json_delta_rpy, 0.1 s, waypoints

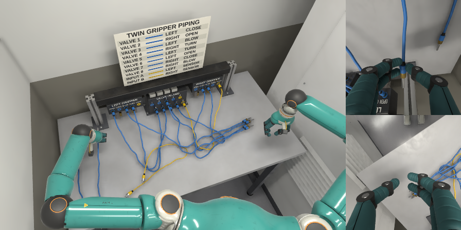R 499 -182 203, -1 0 -100, 1 100 0, 15, tips 0 -16 146, 12 16 146, -12 16 147. L 389 610 120, 41 10 -91, -20 98 2, 6, tips 0 12 145, 12 -10 146, -12 -12 146. Base. Camera -127 199 1128, 57 7 -82, 14 -99 2

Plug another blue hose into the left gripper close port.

{"right": {"position": {"x": 1.0, "y": -0.2, "z": -1.1}, "rotation": {"roll": 0.1, "pitch": 0.1, "yaw": -0.6}, "grip": 0.13, "thumb": {"thumb_x": 0.0, "thumb_y": -0.4, "thumb_z": -0.1}, "index": {"index_x": 0.0, "index_y": -0.1, "index_z": 0.6}, "middle": {"middle_x": 0.0, "middle_y": -0.3, "middle_z": 0.3}}, "left": {"position": {"x": 53.3, "y": -63.1, "z": 41.8}, "rotation": {"roll": 1.3, "pitch": -6.7, "yaw": -3.6}, "grip": 0.00, "thumb": {"thumb_x": 0.0, "thumb_y": -14.6, "thumb_z": -6.9}, "index": {"index_x": 0.0, "index_y": 10.8, "index_z": -4.9}, "middle": {"middle_x": 0.0, "middle_y": 11.9, "middle_z": -4.9}}, "base": {"forward": 0.1, "left": 0.1, "turn_left": 0.0}}
